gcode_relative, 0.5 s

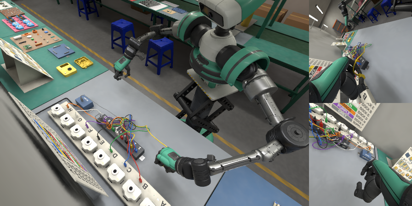R 482 -213 124, -1 1 -100, 98 21 -1, 11, tips 17 28 106, 18 66 107, 7 44 74, -10 40 66, -21 39 60. L 482 355 110, 30 -10 -95, -11 98 -13, 2, tips 18 -34 107, 19 -56 110, 7 -45 63, -10 -43 56, -22 -41 51. Base. Camera 658 577 796, -31 -59 -74, -91 40 6

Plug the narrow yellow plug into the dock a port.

T1 G91 G1 X0.0 Y0.0 Z0.0 A0.0 B0.0 C0.0 S11.5
T2 G91 G1 X3.5 Y12.0 Z-0.3 A0.0 B1.0 C1.7 S0.4
